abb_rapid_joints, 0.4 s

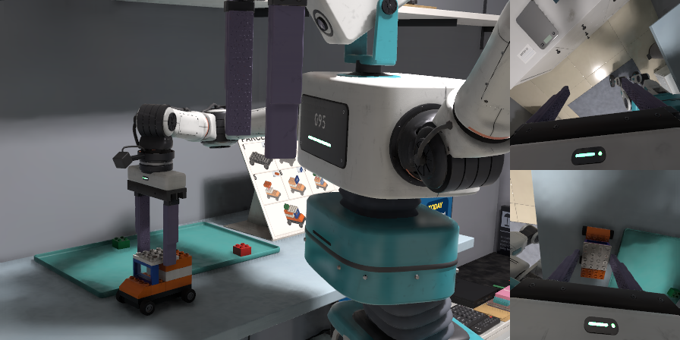R joints 65 62 -64 123 83 -99 30, 374 -266 101, 0 0 -100, 47 -88 0, 75. L joints -6 133 24 82 132 -107 10, 372 427 428, 0 0 -100, 0 -100 0, 128. Torso joints 388. Base. Camera 537 1010 507, -27 -95 -18, -96 27 2
T_ROB_R: MoveAbsJ [65.3,62.0,-64.0,123.3,82.6,-99.4,29.8], vmax, fine, tool0;
T_ROB_R: g_MoveTo 74.8;
T_ROB_L: MoveAbsJ [-5.9,133.0,23.7,81.9,132.4,-106.9,10.2], vmax, fine, tool0;
T_ROB_L: g_MoveTo 128.0;
Set_torso [387.9];
Set_base [0.0,0.0,0.0];

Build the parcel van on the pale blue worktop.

T_ROB_R: MoveAbsJ [68.2,67.3,-59.8,121.0,88.1,-102.7,29.5], vmax, fine, tool0;
T_ROB_R: g_MoveTo 43.5;
T_ROB_L: MoveAbsJ [-5.8,133.1,23.7,82.0,132.4,-106.8,10.4], vmax, fine, tool0;
